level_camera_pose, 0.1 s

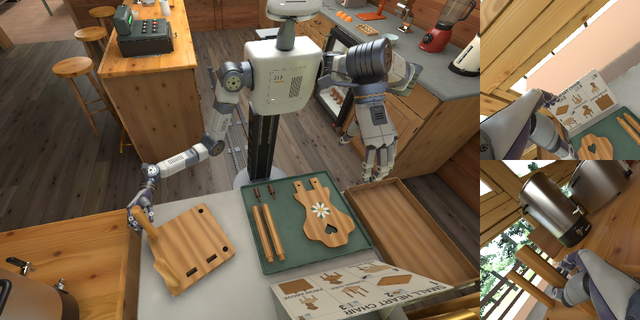R -345 762 366, 61 6 -79, -79 -6 -61, 26, tips 13 30 124, 22 72 126, 3 70 125, -10 41 66, -21 40 59. L 276 415 360, 0 100 0, -23 0 97, 96, tips 15 12 123, 21 -106 124, 4 -106 125, -13 -107 122, -28 -104 102. Base. Camera 916, 0 76 65, 100 1 0
R414691341561506421421494439026t500500500i500500500m500500500r500500500l500500500 L569604340500600500477500597096t500500500i500500500m500500500r500500500l500500500 B500500500

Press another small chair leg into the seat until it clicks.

R414691342561506421421494439011t500509498i500497500m501495498l500500499
